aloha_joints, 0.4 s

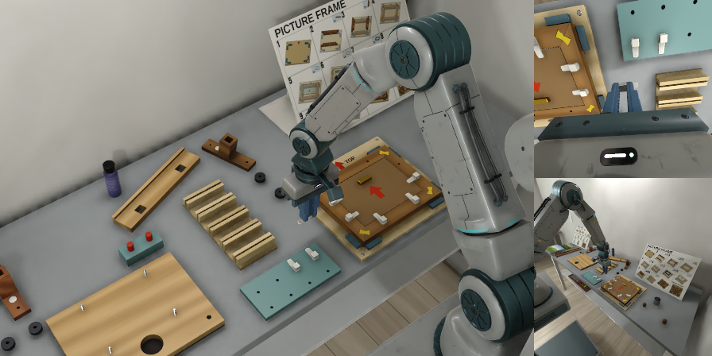R joints 9 39 13 115 -17 28 18, 518 8 75, 0 0 -100, 2 100 0, 11. Torso joints 516. Base. Camera -223 643 1224, 55 -40 -73, -58 -81 0
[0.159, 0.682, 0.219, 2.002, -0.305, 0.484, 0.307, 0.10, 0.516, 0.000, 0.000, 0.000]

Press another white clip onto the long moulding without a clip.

[0.338, 0.733, 0.346, 1.919, -0.453, 0.564, -0.153, 0.00, 0.516, 0.000, 0.000, 0.000]
